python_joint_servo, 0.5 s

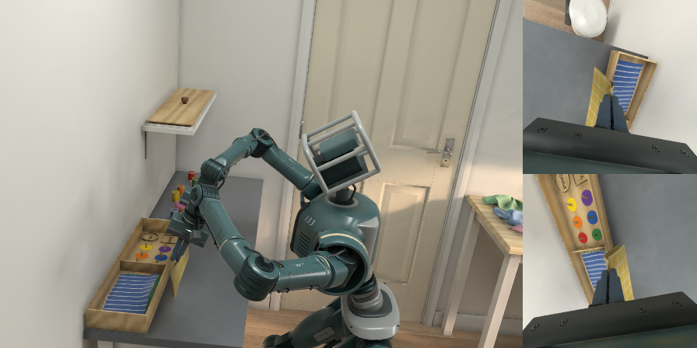R joints 124 10 -105 86 -75 79 163, 496 12 983, 34 0 -94, -94 0 -34, 2. L joints 109 47 -85 105 -90 94 -32, 495 202 984, 35 0 -94, 94 1 35, 2. Torso joints 247. Base. Camera 256 1466 1752, 2 -93 -36, -100 -5 9
right.servo_j([2.166, 0.178, -1.824, 1.504, -1.309, 1.386, 2.841])
right.gripper.move(0.002)
left.servo_j([1.905, 0.822, -1.484, 1.826, -1.571, 1.646, -0.559])
left.gripper.move(0.002)
torso.move(0.247)
base.move(0.000, 0.000, 0.000)

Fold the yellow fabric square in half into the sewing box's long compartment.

right.servo_j([2.166, 0.181, -1.824, 1.507, -1.309, 1.385, 2.841])
left.servo_j([1.906, 0.818, -1.484, 1.825, -1.572, 1.647, -0.557])
left.gripper.move(0.001)
base.move(0.000, 0.026, 0.000)
